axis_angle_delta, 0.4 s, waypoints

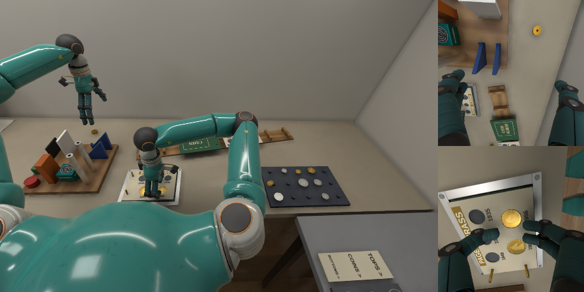R 343 5 30, -2 1 -100, -99 13 2, 34, tips 0 -26 129, 12 25 130, -12 25 130. L 608 261 189, 0 0 -100, 100 0 0, 126, tips 0 83 140, 12 -82 142, -12 -82 142. Base. Camera -91 -154 651, 72 -9 -68, -6 -100 6

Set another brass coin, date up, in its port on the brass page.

right position: 0.0 -1.3 -0.3; rotation: -0.09 0.10 0.99 3.1; gripper: 3.5; thumb: 0.0 0.0 0.0; index: 0.0 0.0 0.0; middle: 0.0 0.0 0.0
left position: 0.0 0.0 0.0; gripper: 12.6; thumb: 0.0 0.0 0.0; index: 0.0 0.0 0.0; middle: 0.0 0.0 0.0
base: 0.0 0.0 0.0
